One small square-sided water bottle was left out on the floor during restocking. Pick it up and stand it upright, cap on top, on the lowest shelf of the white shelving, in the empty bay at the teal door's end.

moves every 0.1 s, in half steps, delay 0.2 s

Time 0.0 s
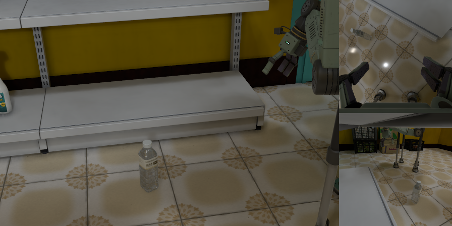C529 R587659608454589502565532569120e603623520

hold
R489504497500498500500
R475508491503492501500
R453516485504484500500e496494484
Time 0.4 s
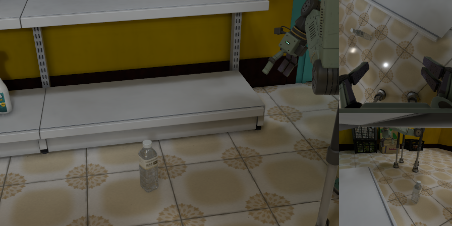C529 R587659608454589502565532569120e603623520

R433522478507476501494e489494481
R414526473507470501500e479492479
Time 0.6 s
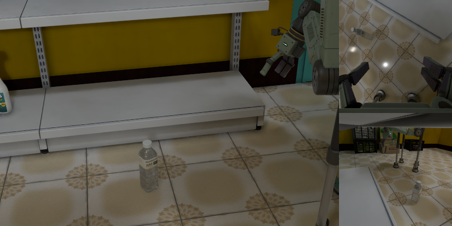C529 R584660607454589501562532572120e603623519

R402528468510466501492e483492482
R396526469511462503500e488494486
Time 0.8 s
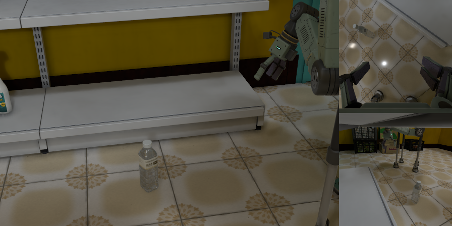C529 R576663605454589499555530578115e602622517

R397526468513458502493e501500497
R393526468513454502500e509504509
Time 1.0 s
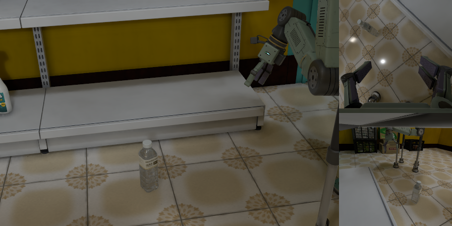C529 R566665602454589496545527585109e600621515

R395526467513454502500
R423518477510466501500
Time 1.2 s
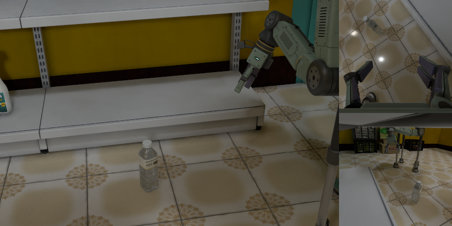C529 R552669598455589491527523594104e600622515

R461508487e490500503
Re476496493
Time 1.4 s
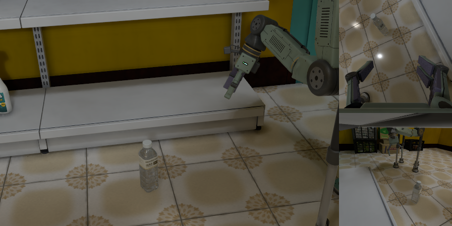C529 R543671595456589488513519597104e602623517

R500500500501500502495e474494490
R472506491504486503500e486500503
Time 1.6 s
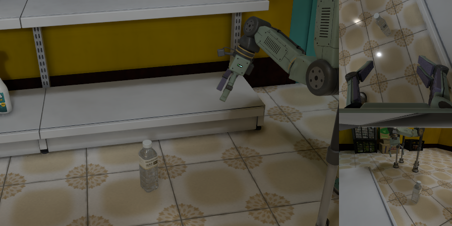C529 R541671594456589488512519598104e601622517

R433516478508468502500e495506519
R433518478507470501500e490506519
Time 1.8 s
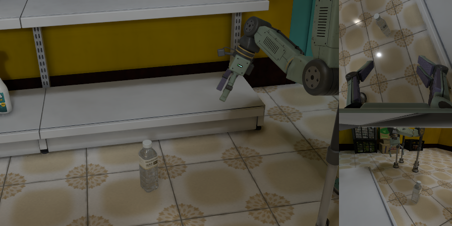C529 R540672594456589488508518598099e597622516

R465508490504484500500e481500504
Re476494490
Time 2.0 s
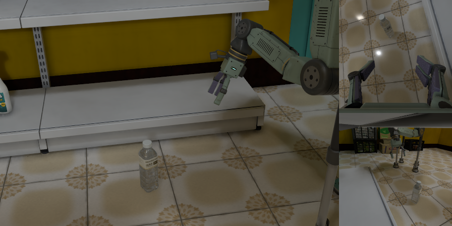C529 R532674591457589485496515599099e597623519

R497500499501500502495e477494488
R467510491504486500500e487500505
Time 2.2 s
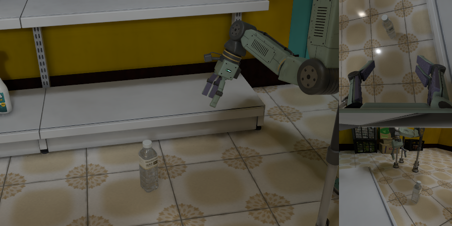C529 R531674591457589485494514599099e594622518

R430518477509470500500e485506522
R436516481507472501500e479502516
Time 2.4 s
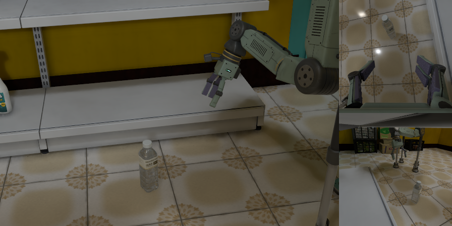C529 R530674591457589485494514599098e593622518

R472508491e474496499
Re472490486
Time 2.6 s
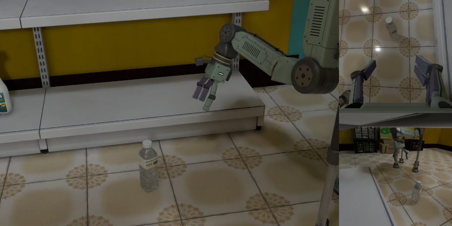C529 R521676588460590482480510597094e591623521

R492502498503498501500e474492487
R457510489505484502500e489502513
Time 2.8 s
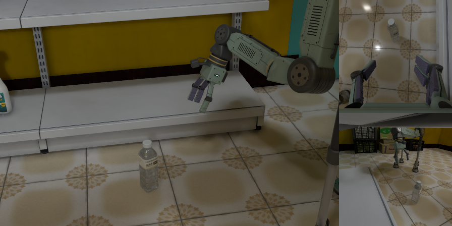C529 R520677588460590482479510597094e589622521

R421524478510468501497e491510537
R402534468510462501500e476506539
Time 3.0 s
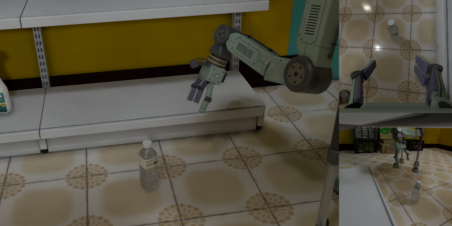C529 R519677588460590482477509597094e587621519

R401538466510464501500e454496528
R407542469508470502500e453494526
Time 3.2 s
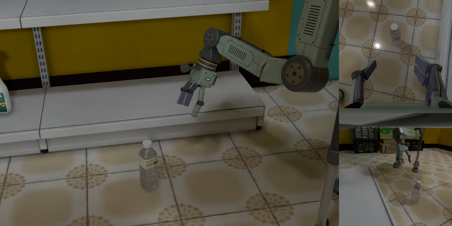C529 R507681584463591479462505592091e584623525

R418544472508478502500
R440544479505486502500
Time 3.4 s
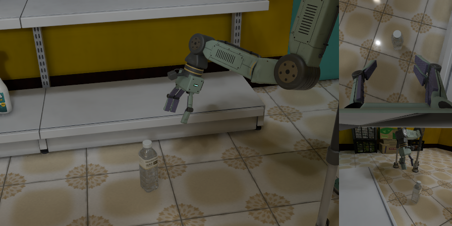C529 R497685581465591478451503587091e579622528

R458538482504492503500
R478528489
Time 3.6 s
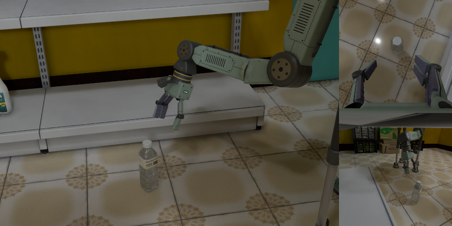C529 R492689579466592478447501585091e577622529

R489516492
R497506499
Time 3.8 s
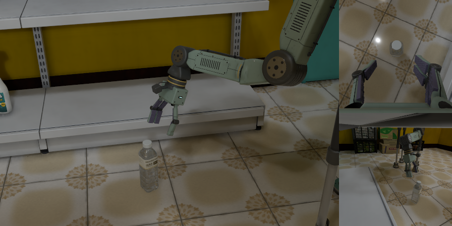C529 R488693577467592478445500583091e574621530

hold
hold
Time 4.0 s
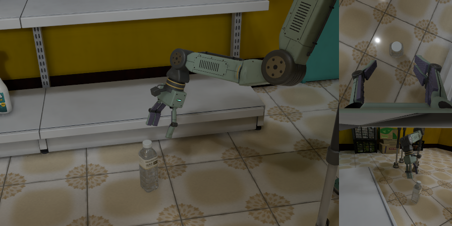C529 R487694577466591478445500583091e574621530

R492514498
R483530494
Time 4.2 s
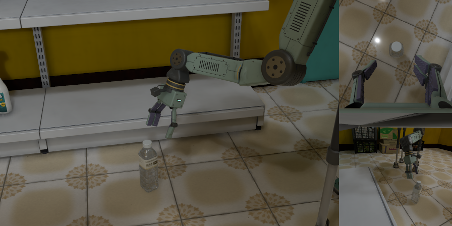C529 R487694577466591478445500583091e574621530

R475548489498498501500
R472562486
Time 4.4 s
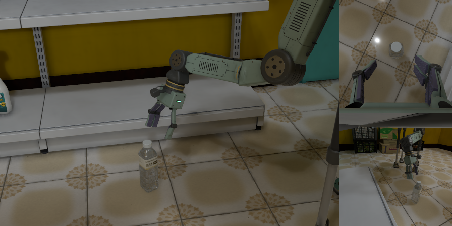C529 R486695577466591478445500584091e573621531

R468572484500498500500
R466578480500498500487
